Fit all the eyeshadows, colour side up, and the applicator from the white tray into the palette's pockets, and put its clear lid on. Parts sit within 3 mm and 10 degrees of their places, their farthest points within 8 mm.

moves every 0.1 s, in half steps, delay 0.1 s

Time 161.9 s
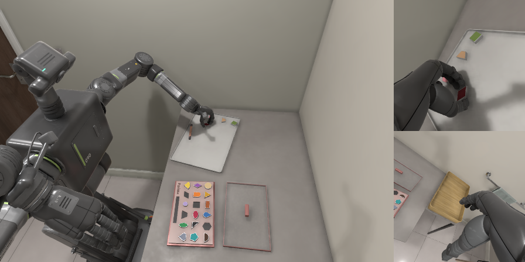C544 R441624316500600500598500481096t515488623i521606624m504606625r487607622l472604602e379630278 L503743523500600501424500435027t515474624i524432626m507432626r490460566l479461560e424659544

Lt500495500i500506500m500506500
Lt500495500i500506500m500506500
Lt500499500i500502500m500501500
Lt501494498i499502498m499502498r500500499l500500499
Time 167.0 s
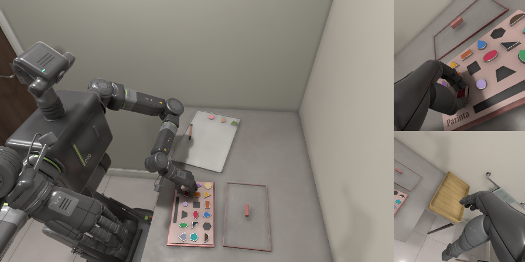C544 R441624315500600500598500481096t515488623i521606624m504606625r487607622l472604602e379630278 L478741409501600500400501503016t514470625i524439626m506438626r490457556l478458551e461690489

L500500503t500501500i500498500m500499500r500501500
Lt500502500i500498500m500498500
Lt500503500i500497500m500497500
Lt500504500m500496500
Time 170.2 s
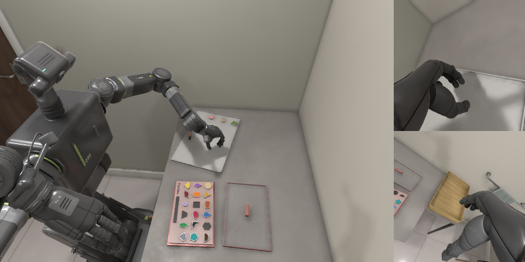C544 R441624315500600500598500481096t515488623i521606624m504606625r487607622l472604602e379630278 L513732473500600500411500455034t515478625i524429625m507428625r490460566l479461560e446671527

L553500598500482500500
L550500595500482500500
L551500597501480499500
L551500597501480499500
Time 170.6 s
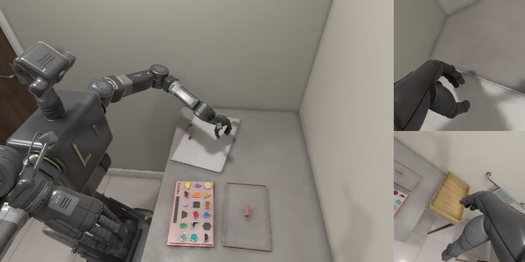C544 R441624316500600500598500481096t515488623i521606624m504606625r487607622l472604602e379630278 L522733490500600500416500446034t515478625i524429625m507428625r490460566l479461560e444668530

L553500595501482499500
L551504594500482500500e513498490
L548510588500482500500e519500483
L541518573501482499500e524506478
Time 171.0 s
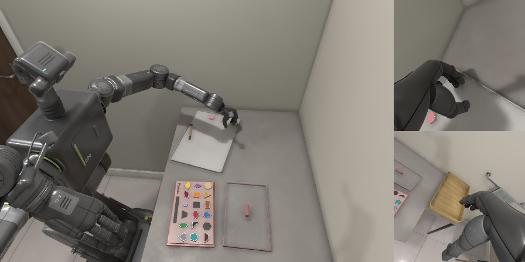C544 R441624316500600500598500481096t515488623i521606624m504606625r487607622l472604602e379630278 L534733513500600500425500433034t515478625i524429625m507428625r490460566l479461560e445668529

L528528555501482499500
L516530532501484499500
L509524514501486499500
L503516503501490499500
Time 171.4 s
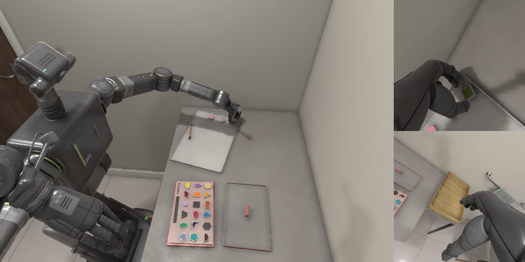C544 R441624316500600500598500481096t515488623i521606624m504606625r487607622l472604602e379630278 L540738525500600500434500425034t515478625i524429625m507428625r490460566l479461560e449670525

hold
hold
hold
hold
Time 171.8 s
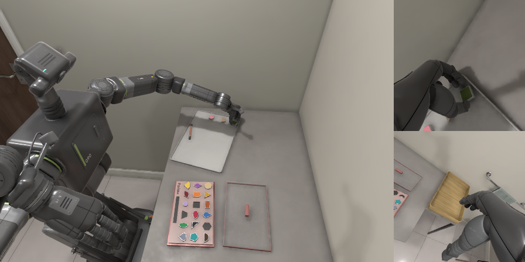C544 R441624316500600500598500481096t515488623i521606624m504606625r487607622l472604602e379630278 L541741525500600500438500422034t515478625i524429625m507428625r490460566l479461560e450671523

hold
L499498499
hold
L499498499
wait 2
L500504497m500501500
L500512497500502500500
L500516497
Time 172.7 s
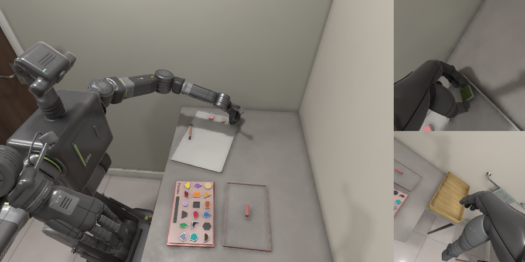C544 R441624316500600500598500481096t515488623i521606624m504606625r487607622l472604602e379630278 L541741525500600500437501422034t515478625i524429625m507428625r490460566l479461560e450672523

L500514500t500496499i500502500m500502500
Lt500494499i500504500m500505500
L501502501t500495500
Lt500496500i500504500m500505500
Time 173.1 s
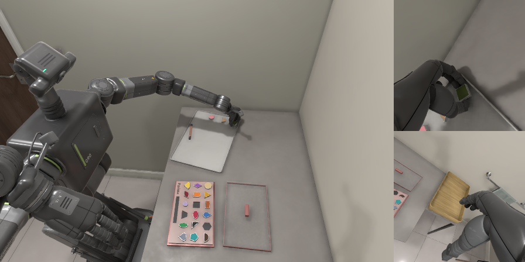C544 R441624316500600500598500481096t515488623i521606624m504606625r487607622l472604602e379630278 L541744525500600500437500423030t515476624i524431625m506431625r490460566l479461560e451673522

Lt500502500i500504500m500505500
Li500504500m500499500
Lt500496499i499500500m500501499
Lt501490498i499501499m500502498r500500497l500500498
L499494499t501488498m500504499
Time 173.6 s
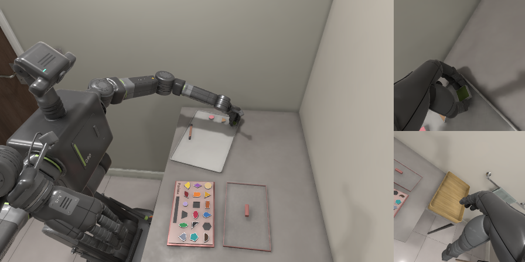C544 R441624316500600500598500481096t515488623i521606624m504606625r487607622l472604602e379630278 L541744525500600500437500422027t515476624i524435625m507434625r490460566l479461560e451673522

L500486500t501490498i500503499l501500497
L499472496500502500500t501492499r500500497l501500497
L494456489500506500500t500493499m499505498
L485452469500512500500r500500497l500500497
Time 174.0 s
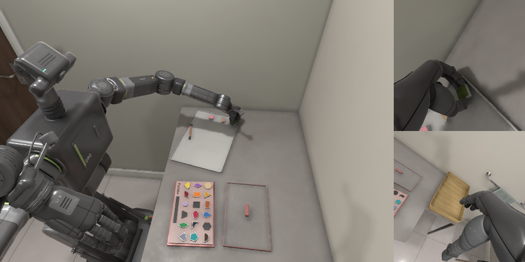C544 R441624316500600500598500481096t515488623i521606624m504606625r487607622l472604602e379630278 L541741525500600500436500423024t515473624i524433625m507434625r491460563l479461557e450672522

L475456443500516500500r500500497
L466470417500520500500
L460482403499520501500r499499497l500499498e493490510
L457492398499520501500
